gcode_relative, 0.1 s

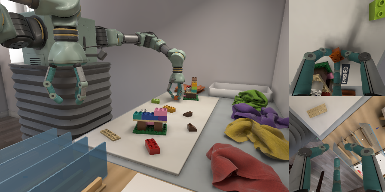R 352 -259 191, 0 0 -100, 33 -94 0, 47, tips 0 -31 147, 27 16 147, -27 16 147. L 421 479 37, 0 1 -100, -87 -49 -1, 29, tips 0 20 145, 21 -11 146, -21 -11 146. Base. Camera 758 -608 317, -45 86 -24, 89 46 0

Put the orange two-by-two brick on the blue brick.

T1 G91 G1 X0.0 Y0.0 Z0.0 A0.0 B0.0 C0.0 S46.4
T2 G91 G1 X1.7 Y-14.3 Z6.0 A0.0 B0.0 C0.0 S14.3
